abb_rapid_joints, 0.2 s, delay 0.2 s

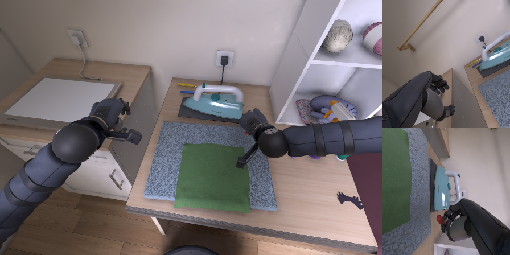R joints 89 49 -123 119 6 -66 61, 556 -227 851, 46 -47 -76, 81 57 14, 3, tips 14 41 123, 21 62 126, 4 55 124, -13 53 121, -27 55 109. L joints 20 43 -28 139 7 -82 48, 501 203 952, 43 1 -90, -90 0 -43, 39, tips 15 -20 124, 21 -74 125, 4 -74 125, -13 -75 122, -28 -77 110. Torso joints 659. Base. Head 0 50. Camera 127 -1 1366, 64 0 -77, 0 -100 0
T_ROB_R: MoveAbsJ [89.3,48.7,-122.7,119.2,5.8,-65.6,60.9], vmax, fine, tool0;
T_ROB_R: g_MoveTo 2.9;
T_ROB_R: Set_thumb [14.5,40.7,122.8];
T_ROB_R: Set_index [21.1,62.1,126.0];
T_ROB_R: Set_middle [4.2,55.0,123.9];
T_ROB_R: Set_ring [-12.5,53.1,121.5];
T_ROB_R: Set_little [-27.1,55.3,109.1];
T_ROB_L: MoveAbsJ [20.4,42.9,-28.3,138.6,7.4,-82.2,48.0], vmax, fine, tool0;
T_ROB_L: g_MoveTo 39.4;
T_ROB_L: Set_thumb [14.8,-19.8,124.3];
T_ROB_L: Set_index [21.1,-74.2,125.2];
T_ROB_L: Set_middle [3.6,-74.3,125.2];
T_ROB_L: Set_ring [-12.7,-75.0,121.7];
T_ROB_L: Set_little [-27.6,-77.0,109.5];
Set_torso [659.0];
Set_base [0.0,0.0,0.0];
Set_head [0.0,50.1];

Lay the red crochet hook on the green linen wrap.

T_ROB_R: MoveAbsJ [82.4,36.1,-117.9,122.2,11.7,-92.5,69.7], vmax, fine, tool0;
T_ROB_R: g_MoveTo 0.0;
T_ROB_R: Set_thumb [17.6,55.7,116.8];
T_ROB_R: Set_index [20.1,45.4,120.1];
T_ROB_R: Set_middle [4.3,54.8,123.6];
T_ROB_R: Set_ring [-12.5,53.0,121.5];
T_ROB_R: Set_little [-27.2,55.3,109.1];
T_ROB_L: MoveAbsJ [19.8,43.0,-28.5,138.4,6.8,-81.6,48.2], vmax, fine, tool0;
T_ROB_L: g_MoveTo 39.7;
T_ROB_L: Set_thumb [15.0,-20.4,124.4];
T_ROB_L: Set_index [21.0,-74.2,125.2];
T_ROB_L: Set_ring [-12.7,-75.1,121.6];
T_ROB_L: Set_little [-27.7,-77.2,109.5];
Set_torso [662.7];
Set_head [0.0,50.0];
